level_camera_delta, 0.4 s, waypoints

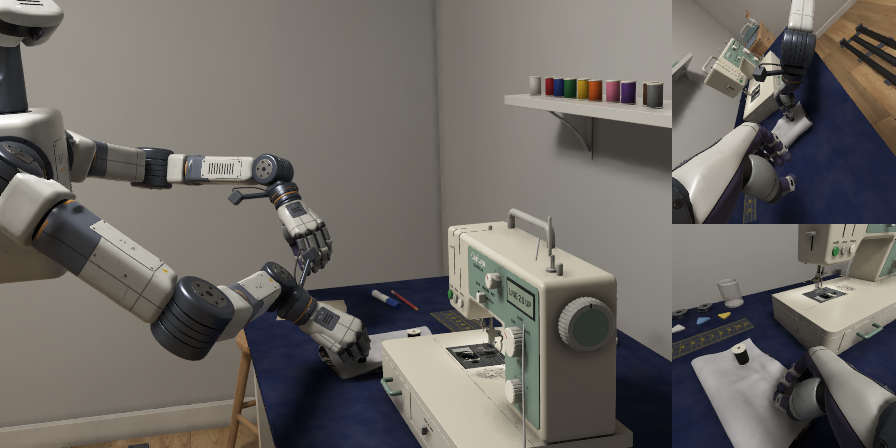R 16 568 1560, 35 79 51, 80 4 -60, 0, tips 15 38 124, 16 55 126, 6 43 68, -10 42 60, -21 41 54. L -87 447 1755, 16 98 6, -43 2 90, 19, tips 15 -30 124, 21 -63 125, 4 -64 125, -13 -64 122, -28 -66 109. Base. Camera 1342, -1 20 98, 100 5 0

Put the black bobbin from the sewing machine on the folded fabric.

R501502500500500500500t500505499i501494499m500500500r500500499l500500500 L500500499500500500499t500501500i500500500m500499500r500500500 B500500500
